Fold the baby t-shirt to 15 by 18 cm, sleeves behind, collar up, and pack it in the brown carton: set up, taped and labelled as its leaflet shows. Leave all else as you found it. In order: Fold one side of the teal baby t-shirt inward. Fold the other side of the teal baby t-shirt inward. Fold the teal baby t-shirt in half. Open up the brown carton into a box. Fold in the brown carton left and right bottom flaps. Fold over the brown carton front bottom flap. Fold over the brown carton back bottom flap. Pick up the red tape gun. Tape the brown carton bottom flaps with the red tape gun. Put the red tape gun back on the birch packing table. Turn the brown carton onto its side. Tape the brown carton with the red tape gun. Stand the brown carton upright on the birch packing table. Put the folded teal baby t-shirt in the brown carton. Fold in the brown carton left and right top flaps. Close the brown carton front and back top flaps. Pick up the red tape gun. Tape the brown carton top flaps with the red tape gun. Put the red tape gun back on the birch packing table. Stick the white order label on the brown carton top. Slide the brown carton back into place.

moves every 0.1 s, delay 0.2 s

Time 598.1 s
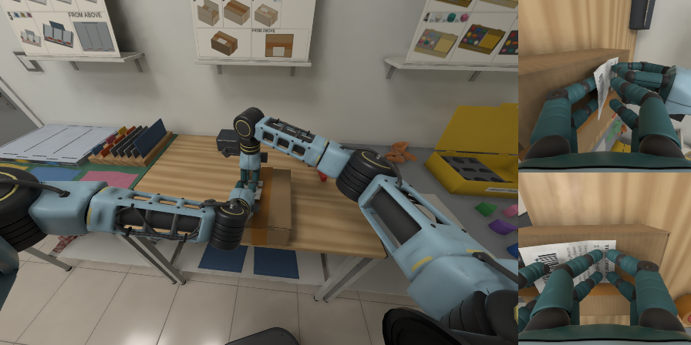C543 R494610360499600500514500599004t518490631i519510631m481511631r481489631e557564317 L491605340511557581508418557014t519515631i519485631m481485631r481515631e415547284 E486543

Rt500499500 L498499490499500500500
L498498487
L498497484i500501499
Ri500503501 L498497483
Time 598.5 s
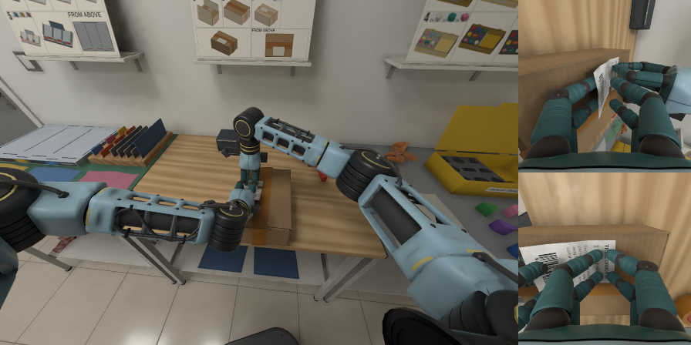C543 R494609360499600500514500599003t518490631i519509631m481511631r481490631e557564317 L491605339511557581508418557014t519515631i519485632m481485631r481515631e414547284 E486543

L498497483499500500500i500500499
Ri500502500r500499500 L498497484
Rt500501500 L498497487
Rr500499500 L499498491i500499500
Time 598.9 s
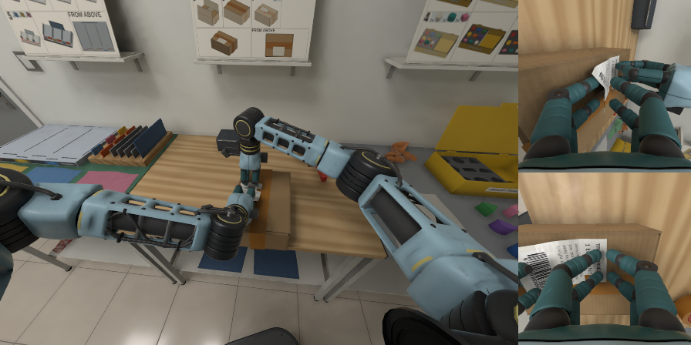C543 R494610360499600500513500599005t518489631i519510631m481511631r481490631e557564317 L491605335511558581508418557013t519515631i519486631m481485631r481515631e413546283 E486543

Rt500501500
hold
Ri500501500 L500499499
hold
